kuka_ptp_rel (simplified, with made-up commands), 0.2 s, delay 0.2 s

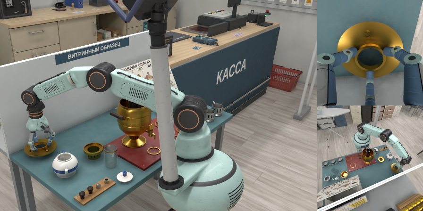R joints -25 60 49 -4 63 -27, 589 293 33, 0 0 -100, 58 81 0, 60, tips 0 -38 146, 34 19 146, -33 19 146. Torso joints 239. Base. Camera -621 934 879, 56 -70 -44, -77 -64 3

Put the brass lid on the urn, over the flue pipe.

PTP_REL {A1 0.94, A2 -6.70, A3 9.43, A4 0.03, A5 -2.78, A6 -0.76}
GRIP(45.4)
